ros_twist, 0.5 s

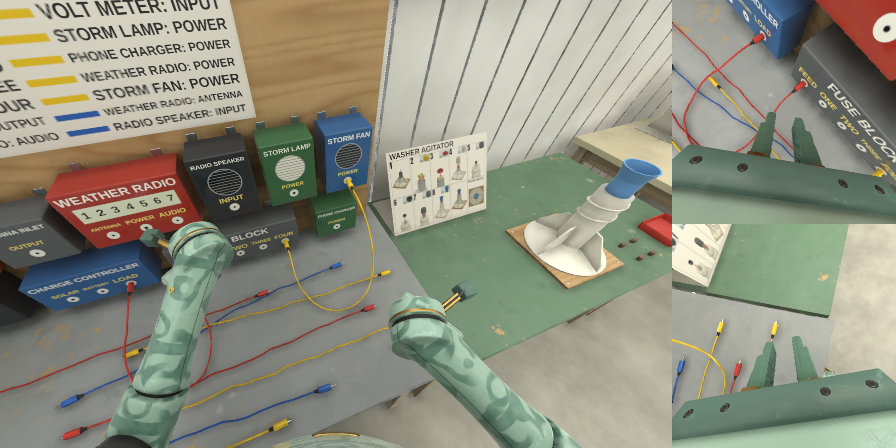R 341 -195 944, 42 -40 -82, -70 -72 0, 23. L 425 311 974, 29 49 -82, 86 -52 0, 23. Base. Head 0 47. Camera 115 0 1477, 68 0 -74, 0 -100 0

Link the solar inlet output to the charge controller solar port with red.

right_twist: {linear: {x: -0.048, y: -0.027, z: -0.029}, angular: {x: 0.01, y: 0.00, z: -0.23}}
right_gripper: {position: 0.023}
left_twist: {linear: {x: -0.022, y: 0.045, z: 0.012}, angular: {x: 0.00, y: -0.01, z: 0.15}}
left_gripper: {position: 0.023}
cmd_vel: {linear: {x: 0.000, y: 0.000}, angular: {z: 0.000}}
head: {pan: 0.00, tilt: 0.00}
